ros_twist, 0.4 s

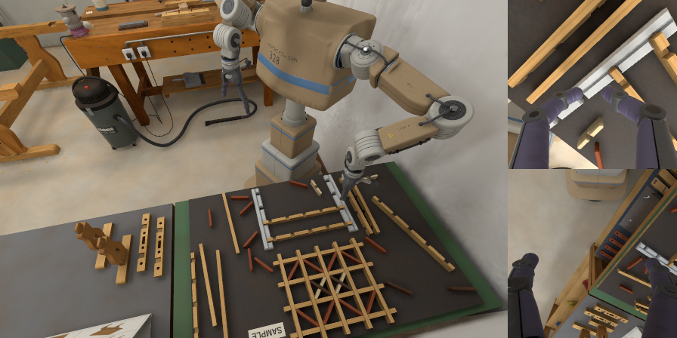R 346 -24 338, 0 0 -100, 0 100 0, 126, tips 0 -74 146, 0 74 147. L 207 459 81, -5 3 -100, 94 35 -4, 22, tips 0 19 146, 0 -19 146. Base. Camera 774 601 881, -38 -48 -79, -75 66 -4

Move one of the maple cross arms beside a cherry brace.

right_twist: {linear: {x: 0.000, y: -0.001, z: 0.000}, angular: {x: 0.00, y: 0.00, z: 0.00}}
right_gripper: {position: 0.126}
right_thumb: {thumb_x: 0.000, thumb_y: 0.000, thumb_z: 0.000}
right_index: {index_x: 0.000, index_y: 0.000, index_z: 0.000}
left_twist: {linear: {x: 0.067, y: -0.191, z: -0.026}, angular: {x: -0.11, y: 0.20, z: -1.34}}
left_gripper: {position: 0.022}
left_thumb: {thumb_x: 0.000, thumb_y: 0.000, thumb_z: 0.000}
left_index: {index_x: 0.000, index_y: 0.000, index_z: 0.000}
cmd_vel: {linear: {x: 0.000, y: 0.000}, angular: {z: 0.000}}
